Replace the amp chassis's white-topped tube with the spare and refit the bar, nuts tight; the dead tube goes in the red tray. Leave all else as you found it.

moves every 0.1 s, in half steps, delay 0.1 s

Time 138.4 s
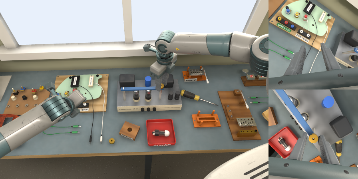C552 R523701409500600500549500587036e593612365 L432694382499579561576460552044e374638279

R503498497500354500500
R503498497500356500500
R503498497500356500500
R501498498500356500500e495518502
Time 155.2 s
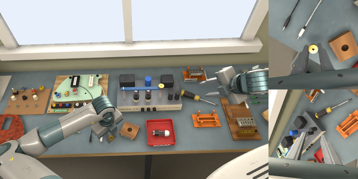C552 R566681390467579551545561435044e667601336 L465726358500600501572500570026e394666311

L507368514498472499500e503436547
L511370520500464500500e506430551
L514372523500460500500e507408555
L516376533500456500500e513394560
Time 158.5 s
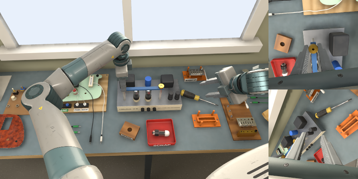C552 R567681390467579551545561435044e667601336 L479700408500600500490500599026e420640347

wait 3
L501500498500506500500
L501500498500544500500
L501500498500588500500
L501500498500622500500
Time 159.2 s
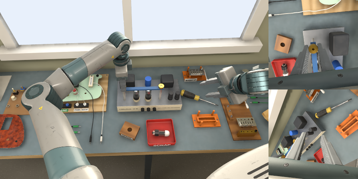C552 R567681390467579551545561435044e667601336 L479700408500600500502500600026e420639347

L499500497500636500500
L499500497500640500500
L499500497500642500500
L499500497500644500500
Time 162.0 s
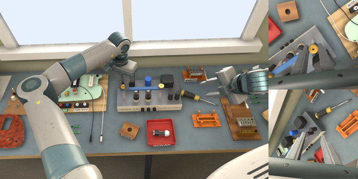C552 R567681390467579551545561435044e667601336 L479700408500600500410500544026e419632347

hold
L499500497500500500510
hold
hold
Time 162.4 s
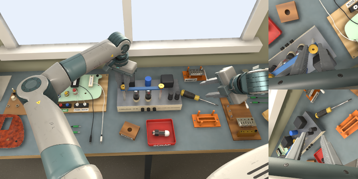C552 R567681390467579551545561435044e667601336 L479701408500600500411500545036e419632347

L501498498
L501498498502474501500
L501498498502430501500
L501498498500390500500
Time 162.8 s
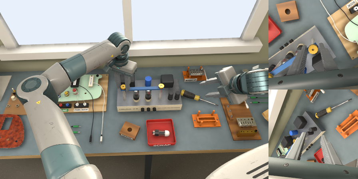C552 R567681390467579551545561435044e667601336 L479701408500600500406500533036e419632347

L501498498500366500500
L501498498500358500500
L501496498500356500500e504500502
L501496498500354500500
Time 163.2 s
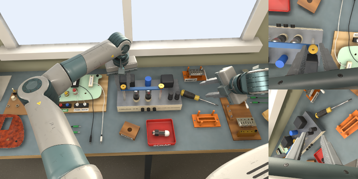C552 R567681390467579551545561435044e667601336 L479701408499600500410499457036e419633347

L499496497500354500500
L499498497500354500500
L499498497500356500500
L499498497502356501500
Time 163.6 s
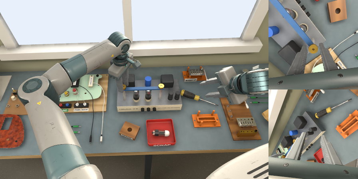C552 R567681390467579551545561435044e667601336 L479700408500600499471499404036e419634347

L501498498502356501500
L502498496502354501500
L502498496501354498500
L501498498501354498500
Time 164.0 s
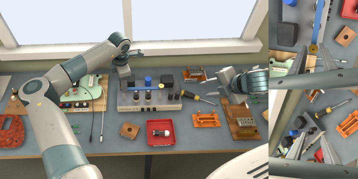C552 R567681390467579551545561435044e667601336 L479700408500600500551500414036e419635347

L499498497500356500500
L499498497500356500500
L501498498500356500500e504504502
L501500498500354500500
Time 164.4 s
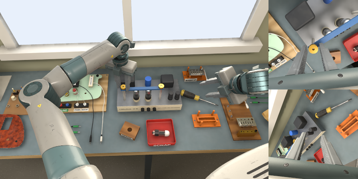C552 R567681390467579551545561435044e667601336 L479700408500600500598500479036e419637347

L501498498500354500500
L499498497500354500500
L499498497500356500500
L499498497500356500500
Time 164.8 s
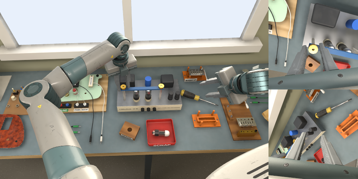C552 R567681390467579551545561435044e667601336 L479700408501600500582500558036e419638347

L501498498500356500500
L501498498500354500500
L501498498500354500500
L500498496500380500500
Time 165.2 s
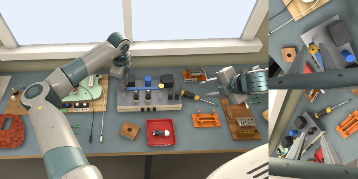C552 R567681390467579551545561435044e667601336 L479700408500600500512500599036e419640347

L499498497500424500500
hold
hold
L501498498500498500464
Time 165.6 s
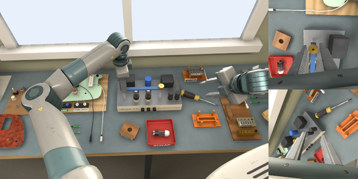C552 R567681390467579551545561435044e667601336 L479700408500600500479500598036e419641347

hold
hold
hold
L501498498500524500500
L501498498500568500500e503490503
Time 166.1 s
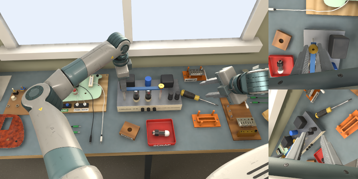C552 R566681390467579551545561435044e667601336 L479700408500600500479500598026e419641347

L501498498500610500500
L501498498500634500500
L501498498500642500500
L501498498500644500500
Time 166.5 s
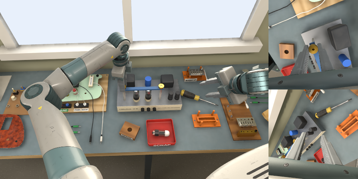C552 R566681390467579551545561435044e667601336 L479700408500600500528500596026e419639347

L501498498502646501500
L501498498502646501500
L499498497500646500500
L500498496500646500500
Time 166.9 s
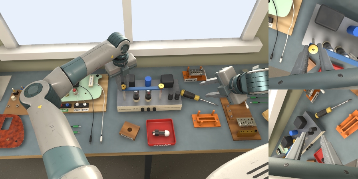C552 R567681390467579551545561435044e667601336 L479700408500600500594500535026e419637347

L500498496500646500500
L500498496500646500500
L499498497500646500500
L499498497500646500500e505490504
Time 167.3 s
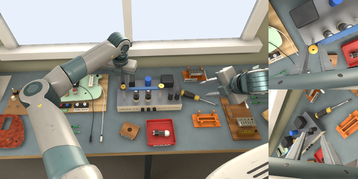C552 R567681390467579551545561435044e667601336 L479701408500600500589500454026e419636347

L499498497500644500500
L499498497500644500500
L499498497500644500500
L499498497500646500500
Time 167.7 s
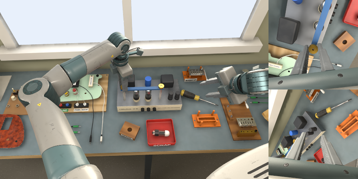C552 R567681390467579551545561435044e667601336 L479701408500600500527500404026e419635347

L499498497500646500500
L499498497500646500500
L499498497500646500500
L499498497500646500500
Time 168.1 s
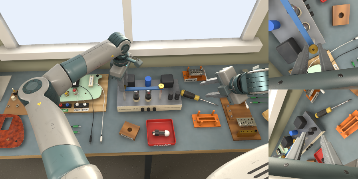C552 R567681390467579551545561435044e667601336 L479701408500600500447500415026e419634347

L499498497500646500500
L499498497500646500500
L499498497500646500500e505492504
L499498497500644500500
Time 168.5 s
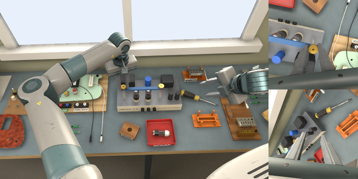C552 R567681390467579551545561435044e667601336 L479701408500600500402500483026e419633347

L499498497500620500500
L499498497500576500500
hold
hold
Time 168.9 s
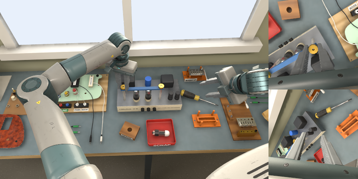C552 R567681390467579551545561435044e667601336 L479701408500600500410500543026e419632347

hold
hold
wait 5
L499498497500500500510
hold
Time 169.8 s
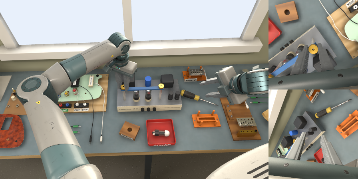C552 R567681390467579551545561435044e667601336 L479701408500600500411500545026e419632347

hold
hold
L501498498500476500500
L501498498500432500500
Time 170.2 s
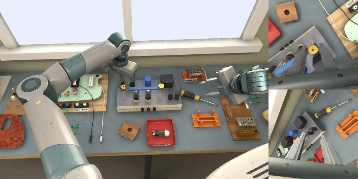C552 R567681390467579551545561435044e667601336 L478701408500600500410500543036e419632347

L501498498500390500500
L499498497500366500500
L499498497500358500500
L501498498500356500500e504502502
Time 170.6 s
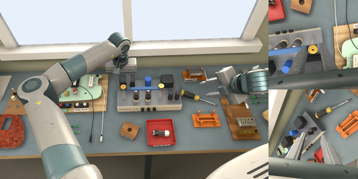C552 R567681390467579551545561435044e667601336 L478701408499600499403499477036e419633347

L501498498500356500500
L501498498502356501500
L501496498502356501500
L499496497502354501500
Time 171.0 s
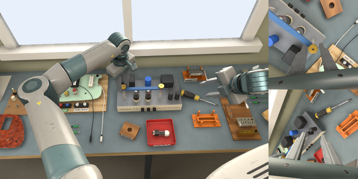C552 R567681390467579551545561435044e667601336 L478701408499600500451499413036e419633347

L499498497501354498500
L499498497501354498500
L499500497500356500500
L501498498500356500500
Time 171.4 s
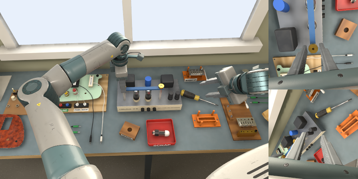C552 R567681390467579551545561435044e667601336 L478701408500600500531500405036e419635347

L502498496500356500500
L501498498500354500500e504504502
L501498498500354500500
L499498497500354500500
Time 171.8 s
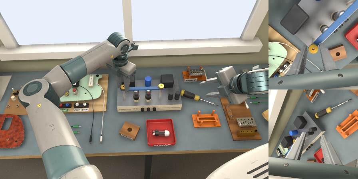C552 R567681390467579551545561435044e667601336 L478701408500600499591499458036e419636347

L501498498502356501500
L499498497502356501500
L499498497500356500500
L500498496500354500500
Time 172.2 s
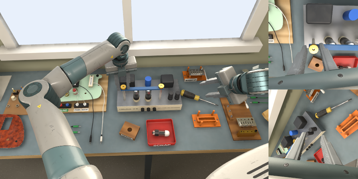C552 R567681390467579551545561435044e667601336 L478701408500600500592500539036e419637347

L501498498500354500500
L501498498500354500500
L501498498500356500500
L499498497500356500500e506506502
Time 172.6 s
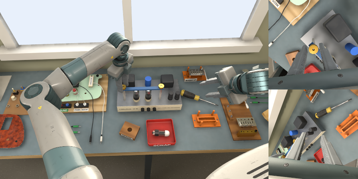C552 R567681390467579551545561435044e667601336 L478701408500600500534500594036e419639347

L499498497500380500500
L499498497500424500500
L501498498500464500500
hold
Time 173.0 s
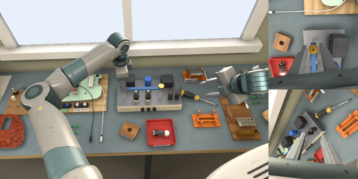C552 R567681390467579551545561435044e667601336 L478701408500600500483500598036e419640347

L501498498500498500464
hold
hold
hold
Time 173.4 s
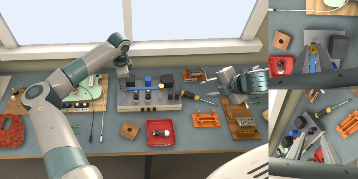C552 R567681390467579551545561435044e667601336 L478701408500600500480500598025e419640347

L499498497500524500500
L499498497500568500500
L499498497500610500500
L499498497500634500500
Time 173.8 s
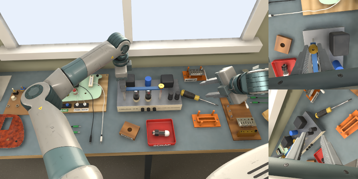C552 R567681390467579551545561435044e667601336 L478701408500600500510500600025e419639347

L499498497500642500500
L499498497500644500500
L500498496500646500500
L500498496500646500500
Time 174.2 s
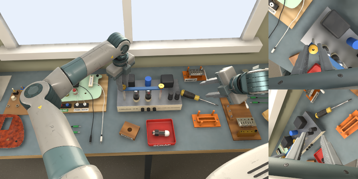C552 R567681390467579551545561435044e667601336 L479701408500600500579500561025e419638347

L500498496500646500500
L500498496500646500500
L500498496500644500500
L498498495500644500500
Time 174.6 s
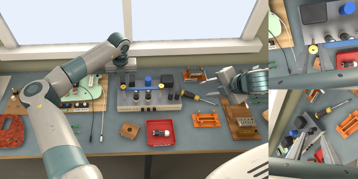C552 R567681390467579551545561435044e667601336 L479701408500600500599500483025e419637347

L498498495500644500500
L497498497500646500500e503486503
L499498497500646500500
L499498497500646500500
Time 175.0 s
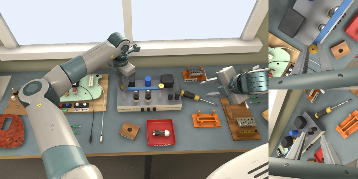C552 R567681390467579551545561435044e667601336 L479701408500600500554500416024e419635347

L499498497500646500500
L499498497500646500500
L499498497500646500500
L499498497500644500500
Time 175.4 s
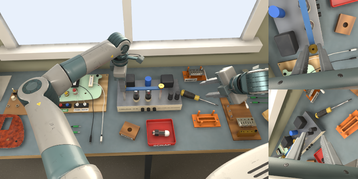C552 R567681390467579551545561435044e667601336 L479701408500600500474500403024e419634347

L499498497500644500500
L499498497500644500500
L499498497500646500500
L499498497500646500500
